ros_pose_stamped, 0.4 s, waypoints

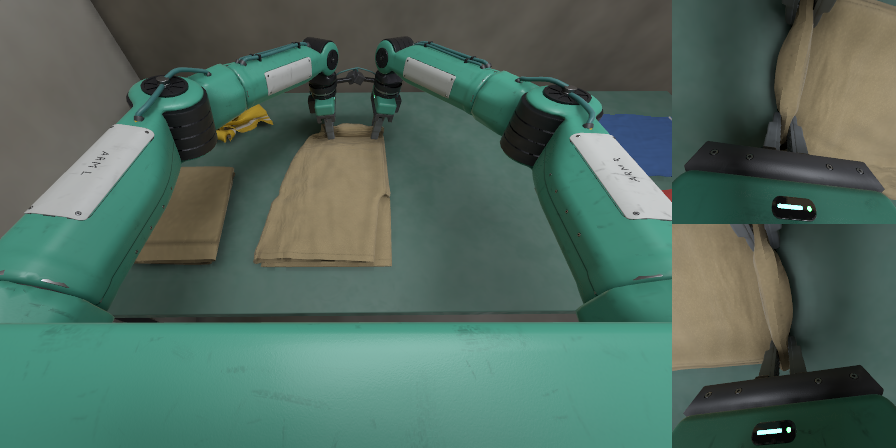R 767 -114 816, -7 12 -99, 100 2 -6, 13. L 765 14 816, -5 -12 -99, -100 1 5, 10. Base. Head 0 58. Camera 121 0 1346, 53 0 -85, 0 -100 0
right_pose: {position: {x: 0.7667, y: -0.1136, z: 0.8164}, orientation: {x: -0.700, y: -0.711, z: -0.019, w: 0.065}}
right_gripper: {position: 0.0128}
left_pose: {position: {x: 0.7653, y: 0.0144, z: 0.8163}, orientation: {x: 0.703, y: -0.708, z: 0.025, w: 0.059}}
left_gripper: {position: 0.0099}
base: {forward: 0.0000, left: 0.0000, turn_left: 0.000}
head: {pan: -0.001, tilt: 1.012}

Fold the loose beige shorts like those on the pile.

right_pose: {position: {x: 0.7644, y: -0.1144, z: 0.8123}, orientation: {x: -0.700, y: -0.711, z: -0.018, w: 0.065}}
right_gripper: {position: 0.0066}
left_pose: {position: {x: 0.7624, y: 0.0152, z: 0.8113}, orientation: {x: 0.703, y: -0.708, z: 0.024, w: 0.061}}
left_gripper: {position: 0.0042}
